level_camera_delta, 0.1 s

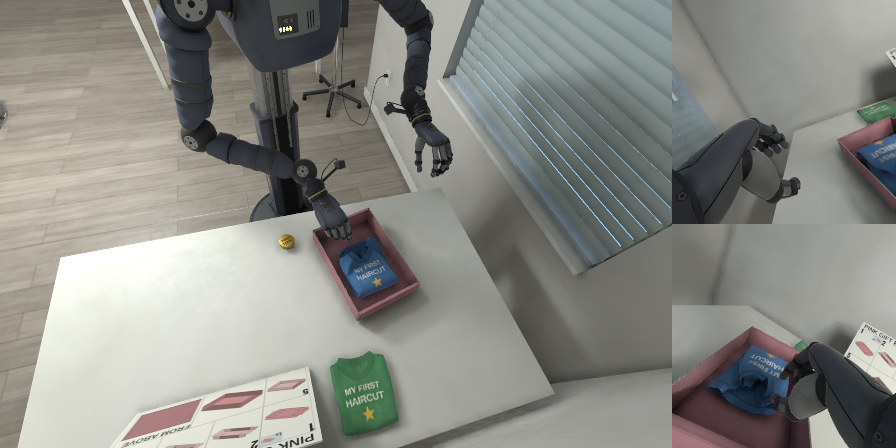R 67 795 460, 35 91 -23, 42 -37 -83, 13, tips 15 27 124, 15 67 125, 6 44 74, -10 40 66, -21 39 60. L 302 665 612, 5 82 -57, -45 53 72, 46, tips 15 -16 124, 21 -77 126, 4 -77 125, -12 -78 121, -28 -80 109. Base. Camera 1677, 4 85 53, 100 -5 0

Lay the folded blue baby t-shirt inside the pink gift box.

R500499501500500500499t500500500i500500500m500500500r500500499l500500500 L500500500t500501501i500498500m500502499r500500500l500500500 B500500500
